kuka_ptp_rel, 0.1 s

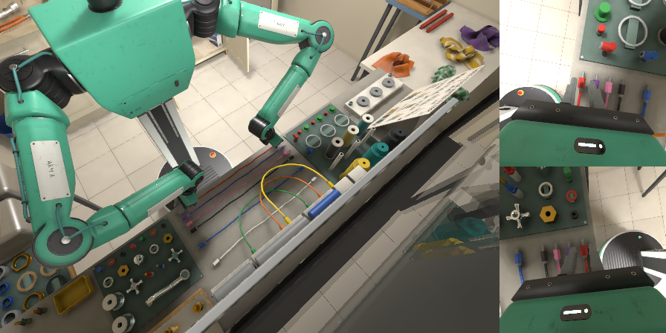R joints 76 21 -122 114 -113 93 13, 375 -162 48, 0 -50 -87, -100 0 0, 24. L joints 67 54 -113 121 -133 94 -10, 381 352 47, 1 50 -86, 100 -1 0, 24. Torso joints 787. Base. Camera 756 -107 923, -35 28 -89, 63 78 0

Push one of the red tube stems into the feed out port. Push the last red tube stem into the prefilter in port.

; hold
